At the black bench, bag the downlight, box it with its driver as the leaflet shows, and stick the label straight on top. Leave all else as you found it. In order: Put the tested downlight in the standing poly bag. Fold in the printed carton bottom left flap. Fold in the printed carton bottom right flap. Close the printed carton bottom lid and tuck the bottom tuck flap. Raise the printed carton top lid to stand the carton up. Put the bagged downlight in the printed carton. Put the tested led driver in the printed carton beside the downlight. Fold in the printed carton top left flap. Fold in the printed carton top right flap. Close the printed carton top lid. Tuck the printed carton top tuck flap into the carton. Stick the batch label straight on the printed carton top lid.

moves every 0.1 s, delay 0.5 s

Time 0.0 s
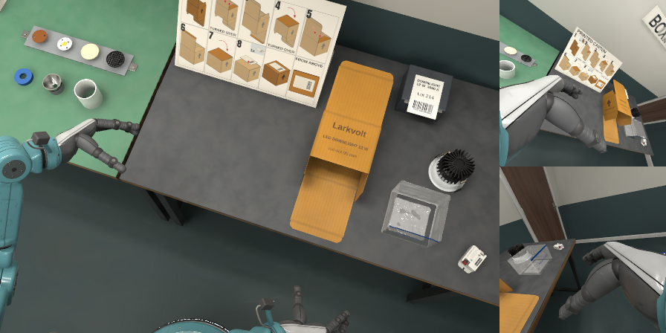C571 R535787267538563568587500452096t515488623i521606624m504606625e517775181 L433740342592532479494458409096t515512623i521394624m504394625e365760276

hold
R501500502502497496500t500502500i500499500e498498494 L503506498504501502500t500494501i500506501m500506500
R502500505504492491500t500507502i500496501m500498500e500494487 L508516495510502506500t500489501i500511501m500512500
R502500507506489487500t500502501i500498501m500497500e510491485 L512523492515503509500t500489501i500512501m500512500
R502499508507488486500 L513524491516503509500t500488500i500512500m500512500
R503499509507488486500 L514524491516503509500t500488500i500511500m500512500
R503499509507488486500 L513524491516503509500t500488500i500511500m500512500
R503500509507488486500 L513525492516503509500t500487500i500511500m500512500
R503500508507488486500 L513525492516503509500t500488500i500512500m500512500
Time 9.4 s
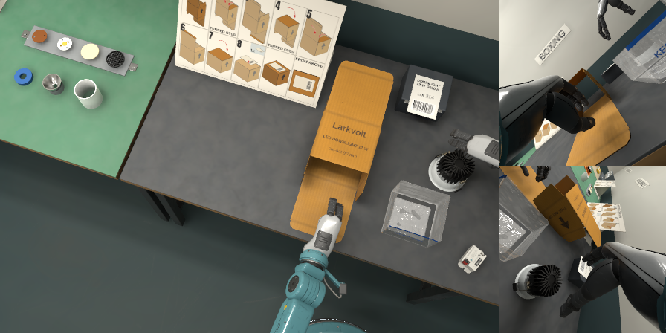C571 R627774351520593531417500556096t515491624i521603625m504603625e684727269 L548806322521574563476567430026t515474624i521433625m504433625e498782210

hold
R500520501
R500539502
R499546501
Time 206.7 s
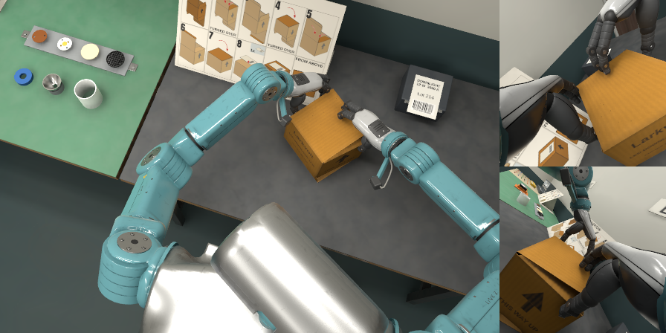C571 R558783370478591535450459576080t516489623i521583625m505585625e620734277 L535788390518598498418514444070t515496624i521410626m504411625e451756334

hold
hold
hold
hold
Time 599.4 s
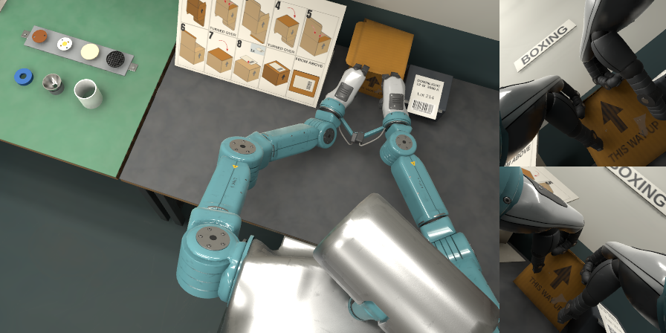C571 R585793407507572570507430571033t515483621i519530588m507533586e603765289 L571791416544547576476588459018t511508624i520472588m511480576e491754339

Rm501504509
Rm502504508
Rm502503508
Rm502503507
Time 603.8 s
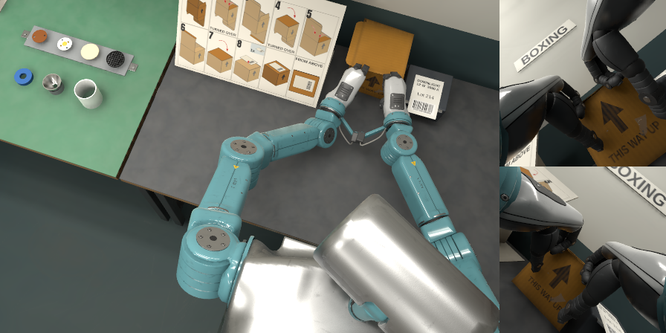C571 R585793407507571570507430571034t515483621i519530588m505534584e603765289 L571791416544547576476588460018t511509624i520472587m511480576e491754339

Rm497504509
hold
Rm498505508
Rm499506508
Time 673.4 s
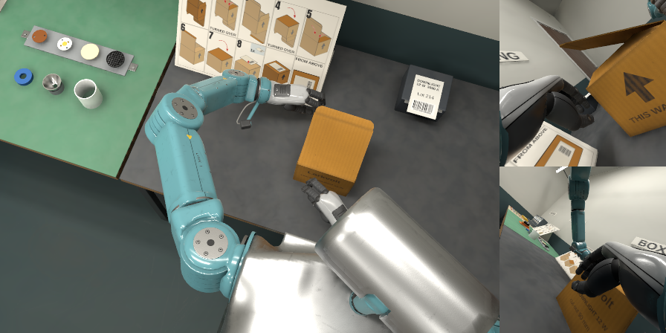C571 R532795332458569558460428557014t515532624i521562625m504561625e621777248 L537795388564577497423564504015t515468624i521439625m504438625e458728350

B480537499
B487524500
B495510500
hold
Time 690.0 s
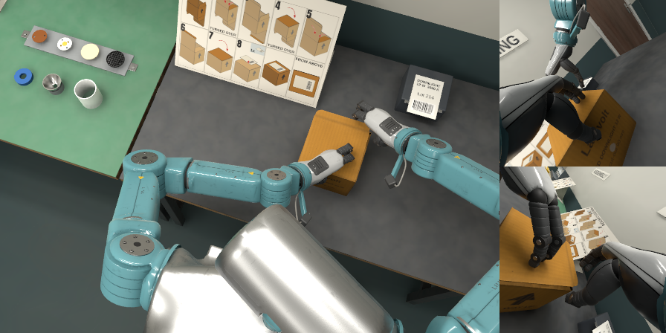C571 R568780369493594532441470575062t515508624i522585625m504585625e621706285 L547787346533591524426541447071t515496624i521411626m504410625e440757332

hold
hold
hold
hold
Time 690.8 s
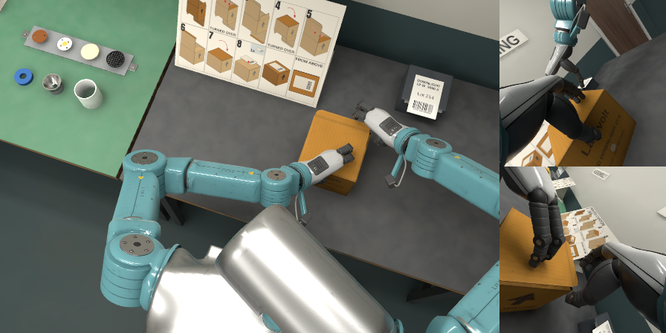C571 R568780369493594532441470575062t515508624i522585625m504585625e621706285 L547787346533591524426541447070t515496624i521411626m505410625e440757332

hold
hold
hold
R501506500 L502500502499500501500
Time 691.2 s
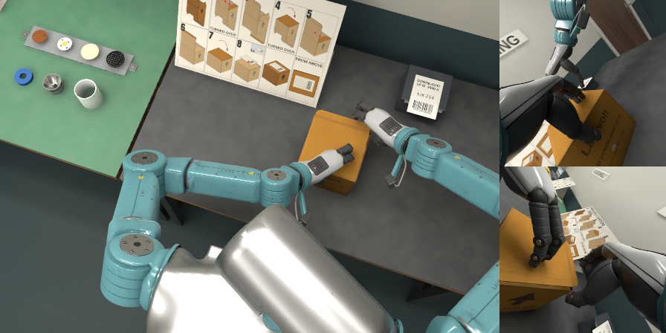C571 R568780369493594532441470575062t515508624i522585625m504585625e621706285 L547787346533591524426541447070t515496624i521411626m504411625e440757332

R502512501 L503500503
R502513501 L503500503
R501511501 L501501501
R500509500
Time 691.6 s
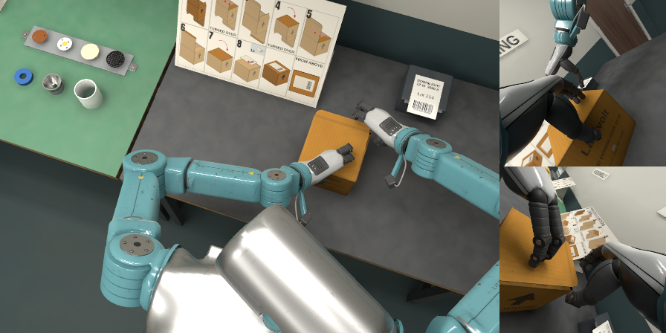C571 R568780369493594532441470575062t515508624i522585625m504585625e621706285 L547787346533591524426541447070t515496624i521411626m504411625e440757332

R500509501 Lm501500500
R500510501
R500510501
R500510500i499500500 L500500500500500499500m500499500
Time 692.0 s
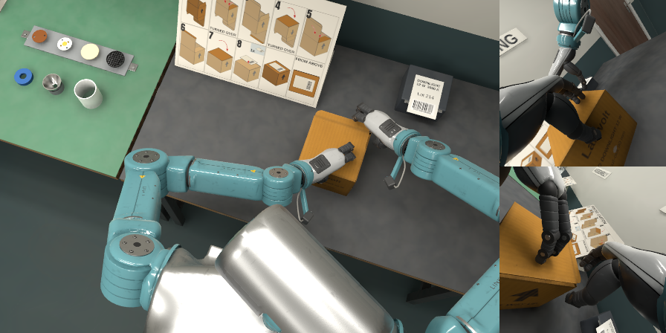C571 R568785370493594532441470575062t515508624i522585625m504585625e621710285 L548787347532592523426540446070t515496624i521411626m504411625e442756332

R500510500 L500500500501500499500
R500511500499500500500 L499500500501500499500
R500509500499500501500 L499499500501500499500
R500506498498500501500i501498500 L500499500501500498500
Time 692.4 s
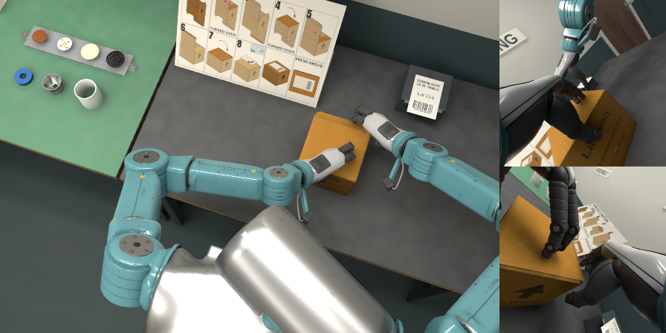C571 R568788370493594532441470575062t515508624i522585625m504585625e621713285 L548787347532592523426540446070t515496624i521411626m504411625e441756332

R499502497497500501500 L500499499501501498500
R499498497497500501500i501497500 L499499499502501497500t500499500
R499495498496500501500 L499499499503500496500
R498493498495500501500 L499499500503500496500t500498500
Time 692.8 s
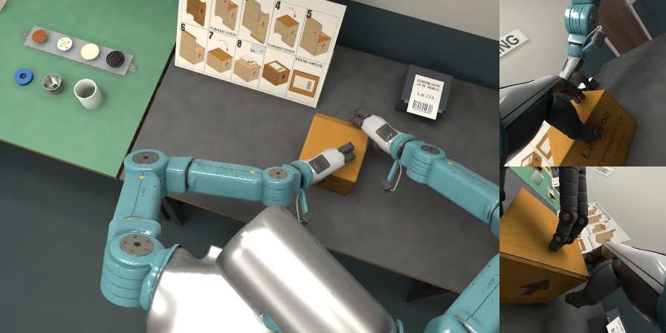C571 R568792370493595532442470576063t515508624i520587625m504585625e620717286 L548787347533591524426541447071t515496624i521411626m504410625e441757331

R499492498495500501500i501498501 L498499500503500496500t500497500
R499492498496499502500 L498499499503500496500
R499491498496499502500 L499499499503500496500t499496500
R499491498495500501500i501499500 L499499499503500496500
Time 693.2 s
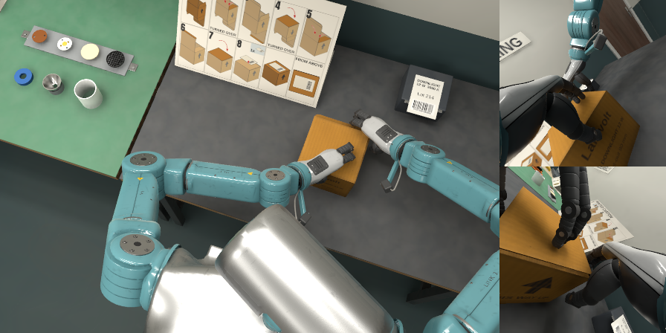C571 R568793369491596528443472577062t515508624i521586625m504585625e619713287 L548787346537589526427545448072t515497624i521411626m504410625e439758330

R499491498495500501500 L499499499503500496500
R499491498495500501500 L499499500502500497500t498496500
R499492498496499502500 L500499500501500498500
R499495497496499502500 Lt498495500
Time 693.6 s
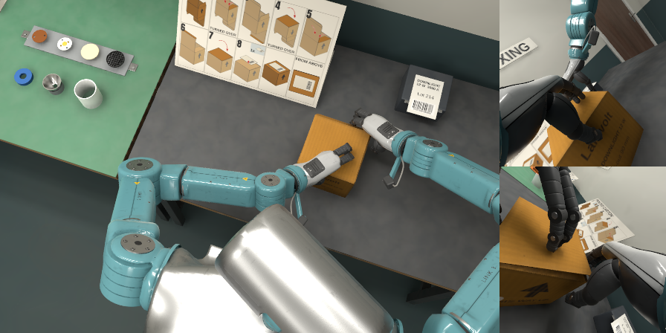C571 R568790368489597522443476578062t515508624i521585626m504585625e616705290 L547786346542586530430551450072t516497624i521411626m504410625e437760327

R499497497495500501500
R498497497495500501500e492491504 L501501501500500501500m500501500
R498497497496500501500 L501502502499500502500
R499499497498499501500i501500499 L501503502498500503500
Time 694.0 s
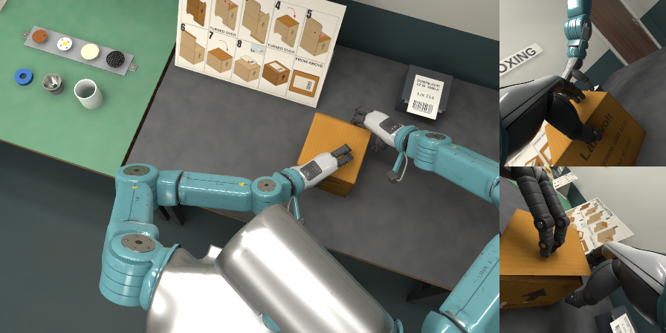C571 R567786367487598515444481580062t515508624i521585626m504585625e612696293 L547786346546583532433556452072t516497624i521411626m504410625e435762325

L501503502497500504500
L501504502497500505500t498495501
L502504502496500505500m500502501
L502504502496500505500e507492511
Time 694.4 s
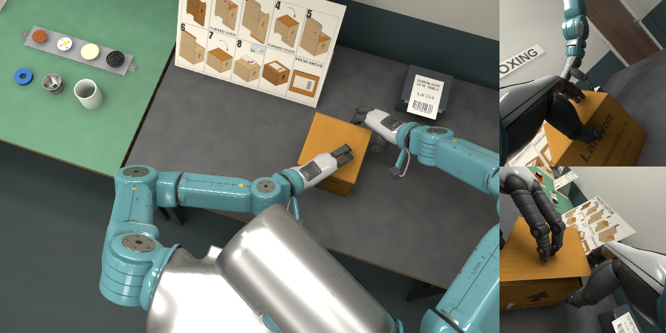C571 R567784366485599508444485582062t515508624i521585626m504585625e609692295 L547785346546582533433557452071t515496624i521411626m504410625e435762325

L502504502496500506500
Ri501498501 L502504502496500505500t499499500
R500499502 L501504502497500504500t500496500i500503500m500502500
R501497505 L500504502498500504500t500495500i500504500
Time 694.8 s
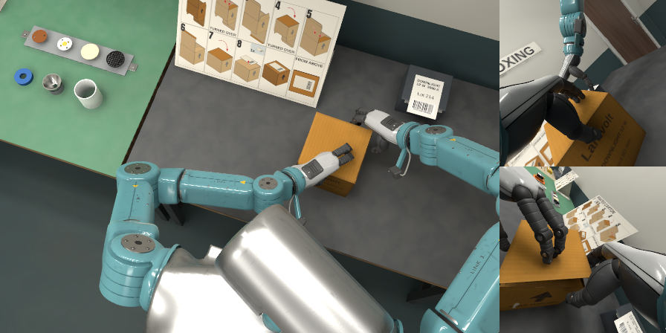C571 R567785365485599507444486581062t515508624i521586625m504585625e609692295 L547786346542585531431552451070t515495624i521411626m504410625e437760328

R502495508e498500501 L500504502498500504500m500502500e504497503
R502491508i501497500e499498500 L501503502498500503500i500503500m500503500e504497503
R502489506i500499500e501495498 L501503501497500503500i500501500
R499491496503500499500i499501500 L501503500497500503500t499499500
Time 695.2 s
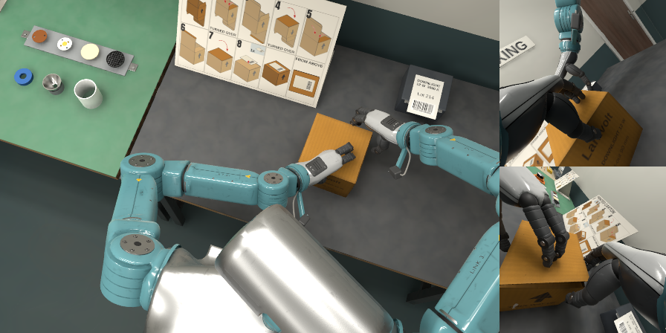C571 R567785365485599507444486581063t515508624i521587625m504585625e609692296 L548786346538589527428546448069t515495625i521411626m504411625e439757331

R495497485505500498500 L501504500497500503500i500499500
R494502480507500498500 L501504500498500503500t499500500
R494504481506500498500 Lm500502501
R496503489504500499500 Lt499501500i500499500
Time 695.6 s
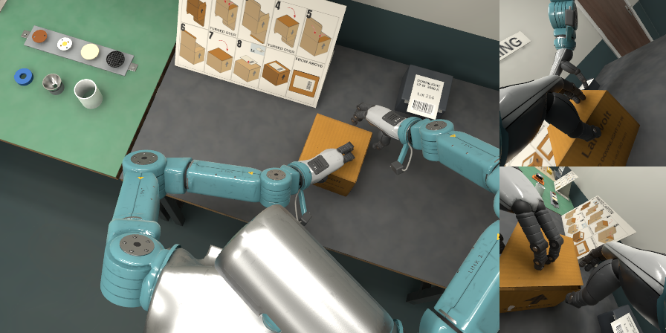C571 R568782368485599507443485581061t515508624i522584626m504585625e608691296 L548787347534591525426542447065t516493625i521415626m504411625e441756332

hold
Li500499500
Lm500501500
hold
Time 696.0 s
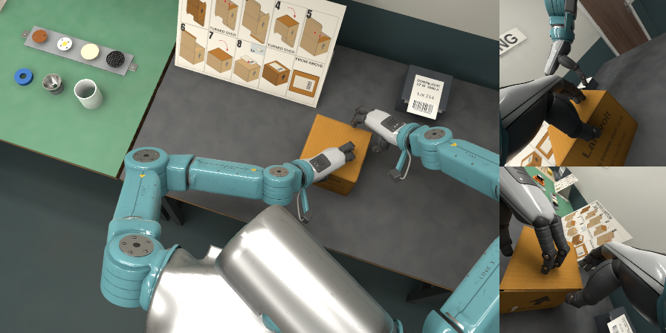C571 R566781362487598515443481580062t515508624i521585626m504585625e616694289 L548787347531592523425539446065t516493625i521414626m504412625e442755333

hold
R501500500
hold
hold
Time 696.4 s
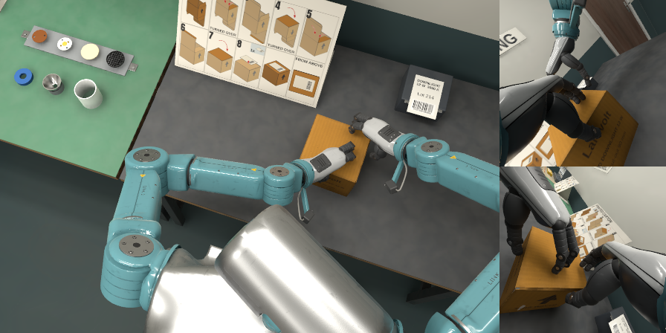C571 R565781361488598517443479579062t515508624i521585626m504585625e618695288 L548787347531592523425539446066t515494625i521414626m504412625e442755333

hold
hold
hold
hold
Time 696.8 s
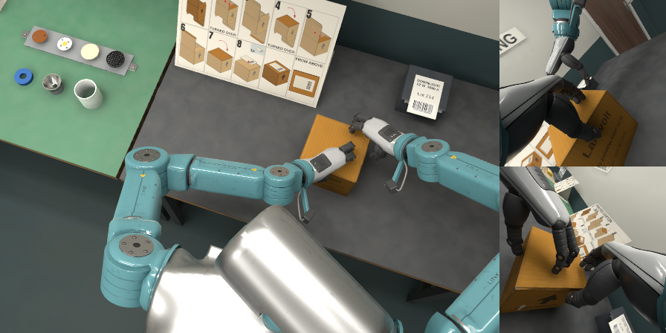C571 R565781360488598517443479579062t515508624i521585626m504585625e618695288 L548787347531592523425539446066t515494625i521413626m504412625e442755333

hold
hold
hold
hold
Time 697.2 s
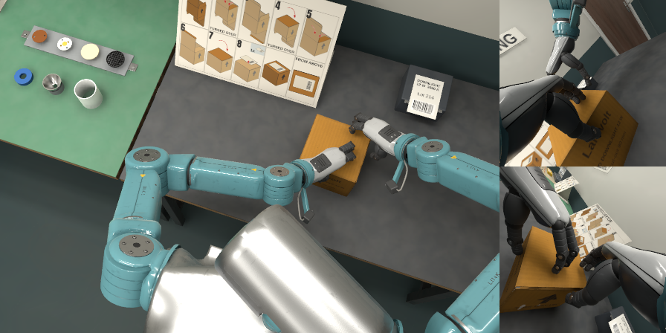C571 R565781360488598517443479579062t515508624i521585626m504585625e618695288 L548787347531592523425539446066t515494625i521413626m504412625e442755333

hold
hold
hold
hold
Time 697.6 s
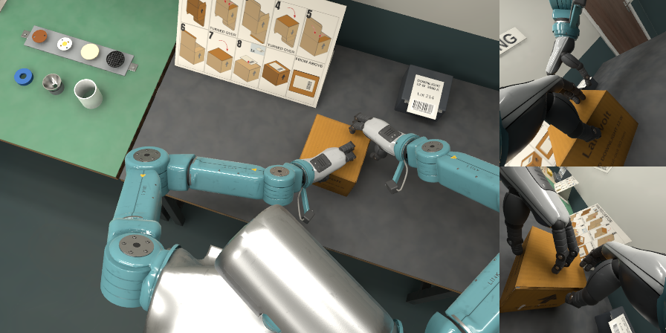C571 R565781360488598517443479579062t515508624i521585626m504585625e618695288 L548787347531592523425539446066t515494625i521413626m504412625e442755333

hold
hold
hold
hold
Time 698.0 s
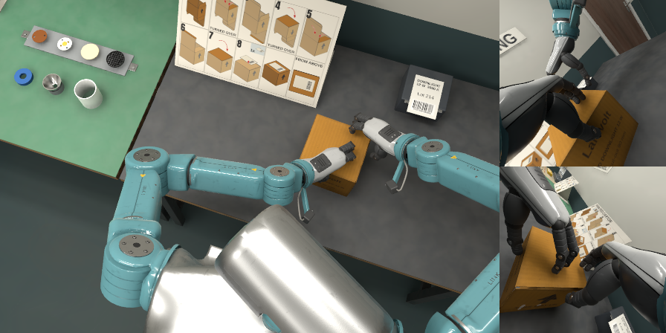C571 R565781360488598517443479579062t515508624i521585626m504585625e618695288 L548787347531592523425539446066t515494625i521413626m504412625e442755333

hold
hold
hold
hold
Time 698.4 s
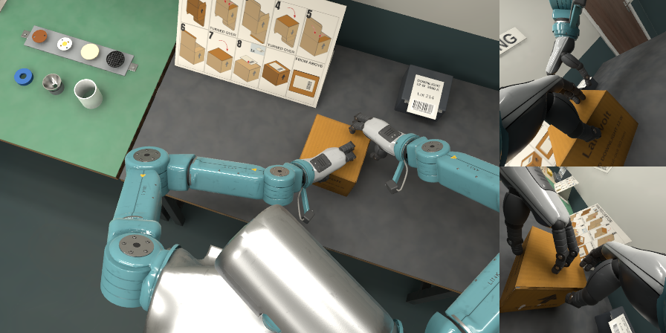C571 R565781360488598517443479579062t515508624i521585626m504585625e618695288 L548787347531592523425539446066t515494625i521413626m504412625e442755333

hold
hold
hold
hold
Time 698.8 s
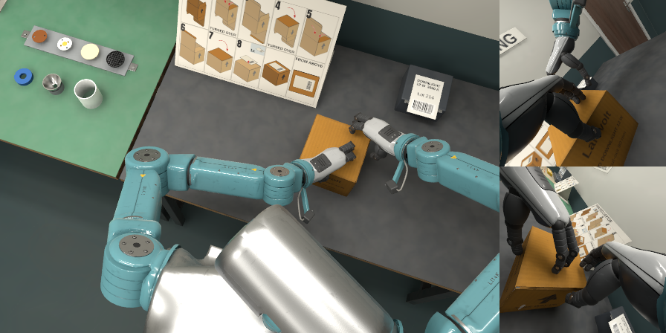C571 R565781360488598517443479579062t515508624i521585626m504585625e618695288 L548787347531592523425539446066t515494625i521413626m504412625e442755333

hold
hold
hold
hold
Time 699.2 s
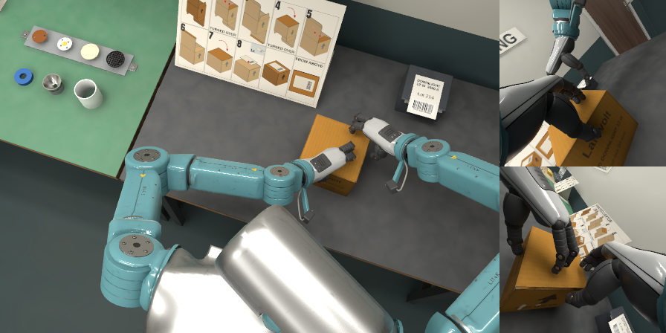C571 R565781360488598517443479579062t515508624i521585626m504585625e618695288 L548787347531592523425539446066t515494625i521413626m504412625e442755333

hold
hold
hold
hold
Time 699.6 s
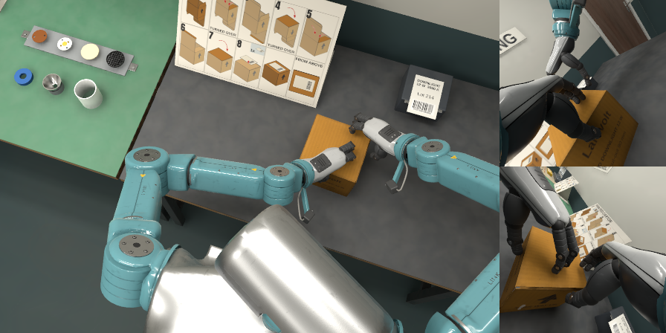C571 R565781360488598517443479579062t515508624i521585626m504585625e618695288 L548787347531592523425539446066t515494625i521413626m504412625e442755333

hold
hold
hold
hold
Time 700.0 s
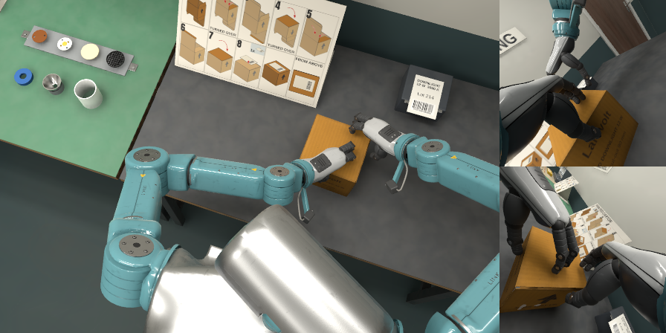C571 R565781360488598517443479579062t515508624i521585626m504585625e618695288 L548787347531592523425539446066t515494625i521413626m504412625e442755333

hold
hold
hold
hold
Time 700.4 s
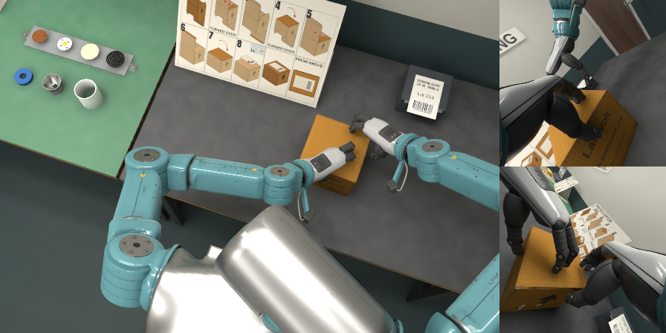C571 R565781360488598517443479579062t515508624i521585626m504585625e618695288 L548787347531592523425539446066t515494625i521413626m504412625e442755333

hold
hold
hold
hold
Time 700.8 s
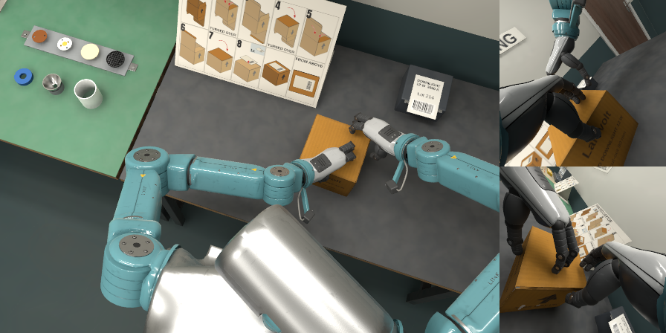C571 R565781360488598517443479579062t515508624i521585626m504585625e618695288 L548787347531592523425539446066t515494625i521413626m504412625e442755333

hold
hold
hold
hold
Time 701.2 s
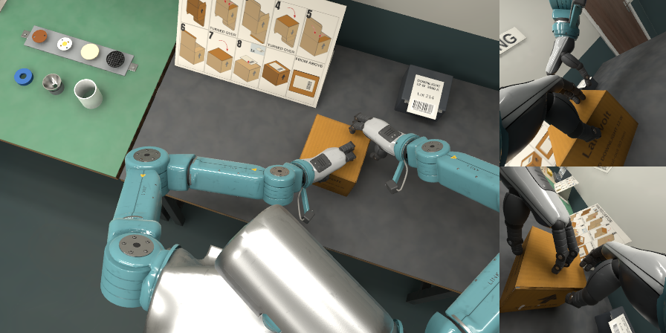C571 R565781360488598517443479579062t515508624i521585626m504585625e618695288 L548787347531592523425539446066t515494625i521413626m504412625e442755333

hold
hold
hold
hold
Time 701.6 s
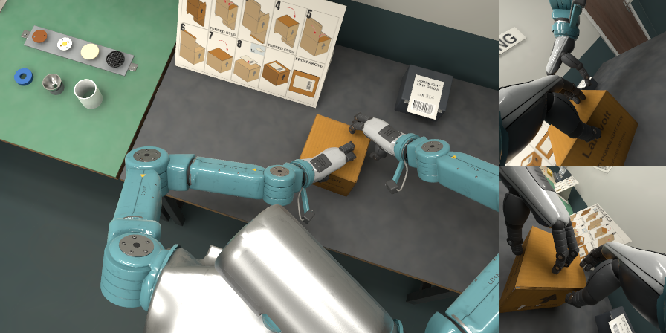C571 R565781360488598517443479579062t515508624i521585626m504585625e618695288 L548787347531592523425539446066t515494625i521413626m504412625e442755333

hold
hold
hold
hold
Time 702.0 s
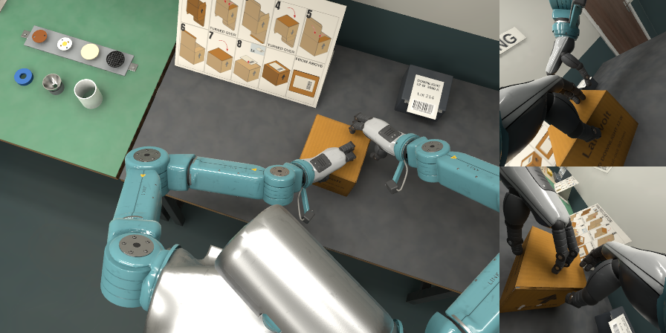C571 R565781360488598517443479579062t515508624i521585626m504585625e618695288 L548787347531592523425539446066t515494625i521413626m504412625e442755333

hold
hold
hold
hold
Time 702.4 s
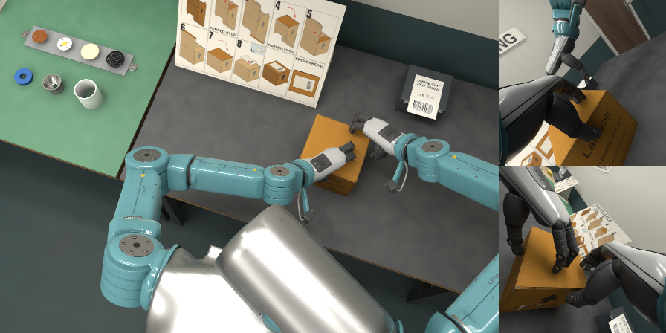C571 R565781360488598517443479579062t515508624i521585626m504585625e618695288 L548787347531592523425539446066t515494625i521413626m504412625e442755333

hold
hold
hold
hold
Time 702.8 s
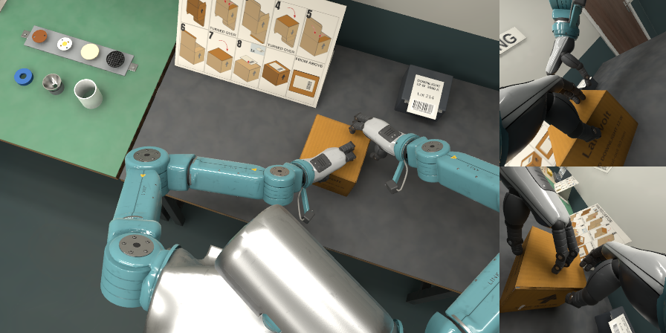C571 R565781360488598517443479579062t515508624i521585626m504585625e618695288 L548787347531592523425539446066t515494625i521413626m504412625e442755333

hold
hold
hold
hold
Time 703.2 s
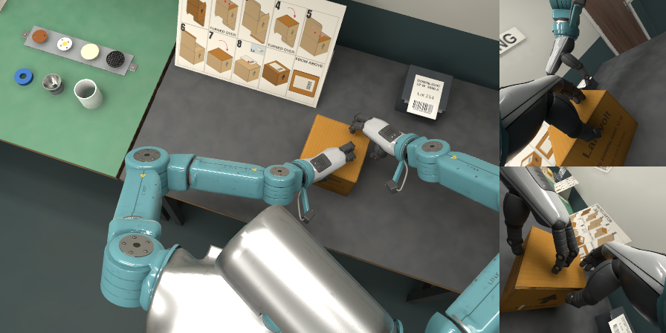C571 R565781360488598517443479579062t515508624i521585626m504585625e618695288 L548787347531592523425539446066t515494625i521413626m504412625e442755333

hold
hold
R501506497500502500500 L500503501499502501500
R502512495500504500500 L501503501498504502500
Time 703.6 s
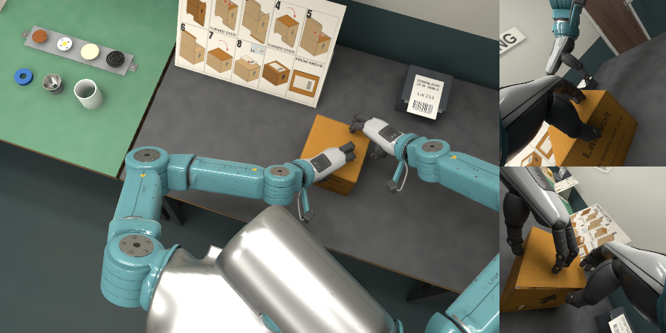C571 R565781360488598517443479579062t515508624i521585626m504585625e618695288 L548787347531592523425539446066t515494625i521413626m504412625e442755333

R502513496 L501504501498503503500
R501510499 L501504500498501503500
R500507500
R500504500
